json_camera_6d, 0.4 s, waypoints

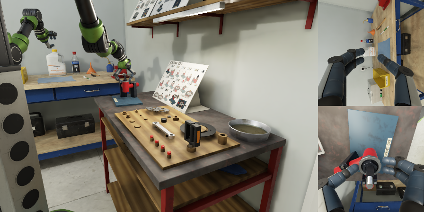R -228 -162 1314, -1 96 29, -86 14 -50, 48, tips 0 -34 130, 12 31 131, -12 32 131. L -725 -440 1332, -4 1 100, 0 100 -1, 30, tips 0 24 145, 12 -23 146, -12 -23 146. Base. Camera 1223, 1 -95 -30
{"right": {"position": [-0.228, -0.162, 1.314], "rotation": [0.518, 0.252, -0.817, -0.855, 0.138, -0.499], "gripper": 0.048, "thumb": [0.000, -0.034, 0.130], "index": [0.012, 0.031, 0.131], "middle": [-0.012, 0.032, 0.131]}, "left": {"position": [-0.725, -0.440, 1.332], "rotation": [0.999, -0.003, 0.038, 0.003, 1.000, -0.006], "gripper": 0.030, "thumb": [0.000, 0.024, 0.145], "index": [0.012, -0.023, 0.146], "middle": [-0.012, -0.023, 0.146]}, "base": [0.000, 0.000, 0.000]}

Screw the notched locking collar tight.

{"right": {"position": [-0.225, -0.161, 1.314], "rotation": [0.954, 0.092, -0.284, -0.298, 0.283, -0.912], "gripper": 0.044, "thumb": [0.000, -0.033, 0.130], "index": [0.012, 0.028, 0.130], "middle": [-0.012, 0.028, 0.130]}, "left": {"position": [-0.725, -0.440, 1.332], "rotation": [0.999, -0.001, 0.039, 0.001, 1.000, -0.006], "gripper": 0.030, "thumb": [0.000, 0.024, 0.145], "index": [0.012, -0.023, 0.146], "middle": [-0.012, -0.023, 0.146]}, "base": [0.000, 0.000, 0.000]}
